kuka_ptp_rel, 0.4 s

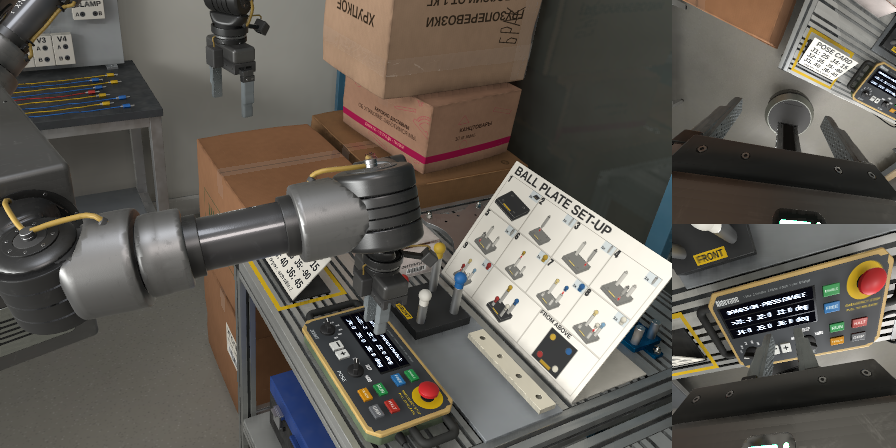R joints 102 27 -119 86 -67 12 -19, 582 -259 108, 0 0 -100, -20 -98 0, 28. L joints 130 18 -115 85 -84 38 151, 551 188 377, 0 0 -100, 0 -100 0, 110. Torso joints 714. Base. Camera -45 -889 862, 54 65 -53, 79 -61 6

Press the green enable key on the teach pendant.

R: PTP_REL {A1 -0.09, A2 5.06, A3 -4.83, A4 -5.52, A5 3.01, A6 2.17, A7 -9.95}
R: GRIP(0.0)
L: PTP_REL {A1 0.16, A2 0.03, A3 0.04, A4 0.06, A5 -0.10, A6 0.10, A7 -0.01}
SET_torso({t1 -1.1})
